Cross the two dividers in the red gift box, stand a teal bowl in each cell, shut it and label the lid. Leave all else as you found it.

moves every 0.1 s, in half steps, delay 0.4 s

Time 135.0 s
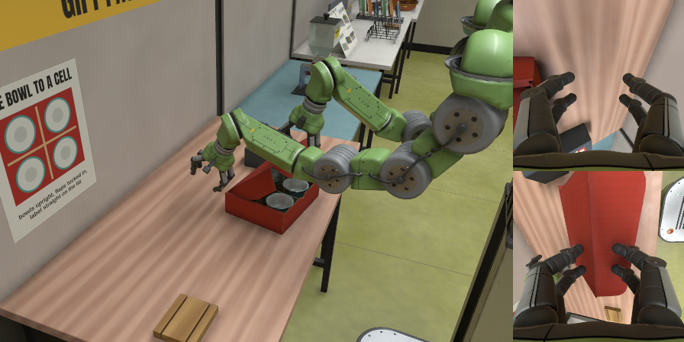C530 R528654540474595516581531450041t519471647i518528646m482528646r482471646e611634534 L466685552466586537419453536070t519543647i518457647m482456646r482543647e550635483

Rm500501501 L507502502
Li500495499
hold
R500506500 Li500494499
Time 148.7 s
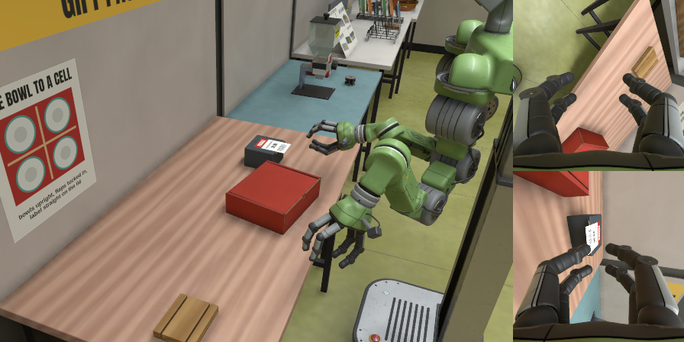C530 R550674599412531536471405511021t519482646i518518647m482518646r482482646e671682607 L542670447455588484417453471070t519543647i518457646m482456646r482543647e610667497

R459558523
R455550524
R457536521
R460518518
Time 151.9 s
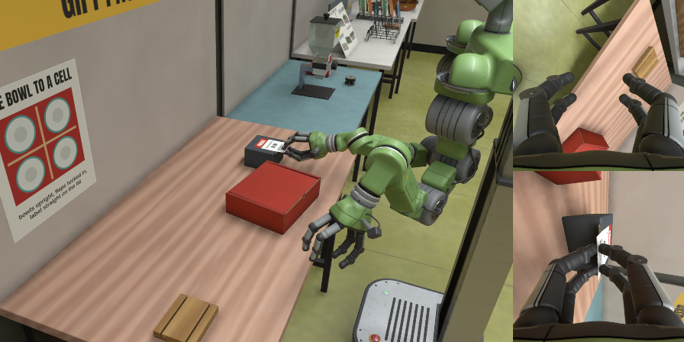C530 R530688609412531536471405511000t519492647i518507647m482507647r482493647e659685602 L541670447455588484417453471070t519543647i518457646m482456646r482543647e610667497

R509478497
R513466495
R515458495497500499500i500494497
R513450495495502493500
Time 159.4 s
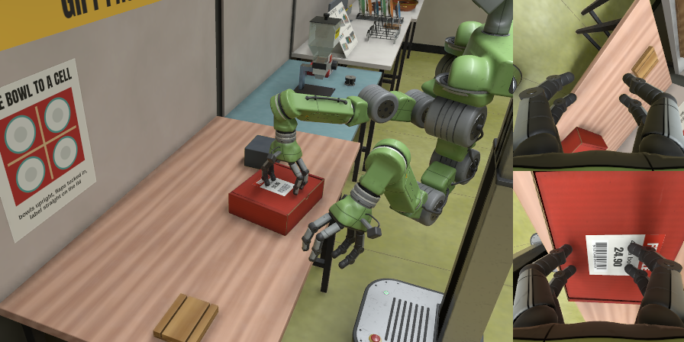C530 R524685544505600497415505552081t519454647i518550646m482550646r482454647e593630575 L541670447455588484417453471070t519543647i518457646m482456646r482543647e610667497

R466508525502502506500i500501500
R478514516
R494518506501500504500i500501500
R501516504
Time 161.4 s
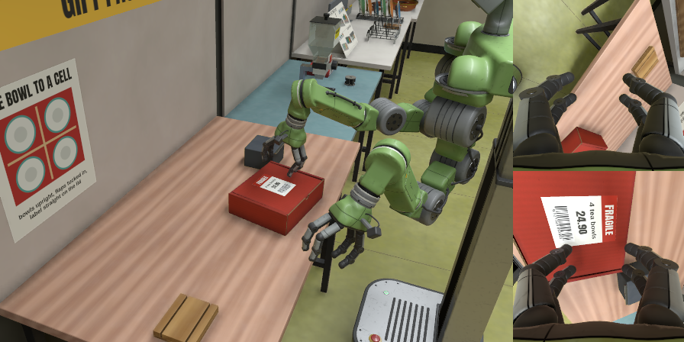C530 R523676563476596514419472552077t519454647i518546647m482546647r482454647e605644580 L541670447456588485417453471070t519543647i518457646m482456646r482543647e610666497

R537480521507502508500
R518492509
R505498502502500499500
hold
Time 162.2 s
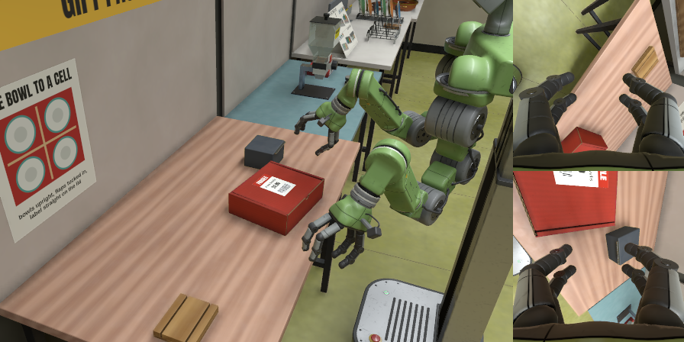C530 R545662576455585528429447546077t519454647i518546647m482546647r482454647e629655586 L541670447456588485417453471070t519543647i518457646m482456646r482543647e610667497

hold
hold
hold
hold
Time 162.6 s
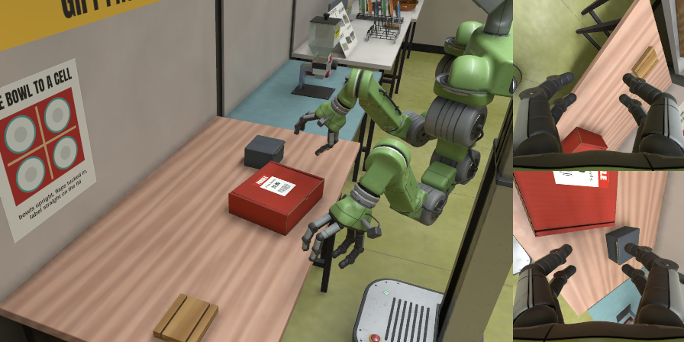C530 R545662576455585528428447546077t519454647i518546647m482546647r482454647e629655586 L541670447455588484417453471070t519543647i518457646m482456646r482543647e610667497

hold
hold
hold
hold
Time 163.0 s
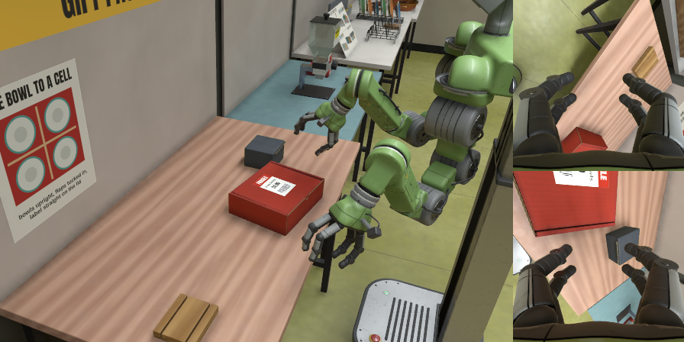C530 R545663576455585528428447546077t519454647i518546647m482546647r482454647e629655586 L541670447456588484417453471070t519543647i518457646m482456646r482543647e610667497

done
